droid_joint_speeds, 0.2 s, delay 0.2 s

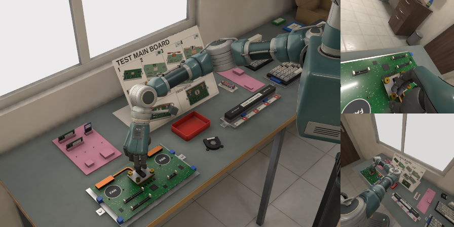R joints 67 16 -83 71 92 -61 -47, 546 91 856, 1 -10 -100, -9 99 -10, 16, tips 14 30 124, 24 62 125, 6 61 125, -10 41 62, -21 39 56. Torso joints 732. Base. Camera 189 948 1802, 23 -75 -63, -96 -29 0

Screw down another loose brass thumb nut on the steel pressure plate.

[0.01, -0.27, 0.01, -0.46, 0.07, -0.45, -0.90, 0.83, 0.005, -0.001, 0.000, 0.000, 0.000, 0.000, 0.000, 0.000, 0.000, 0.000, 0.000, 0.000, -0.002, 0.000, 0.010, 0.000, 0.000, 0.000, 0.00]
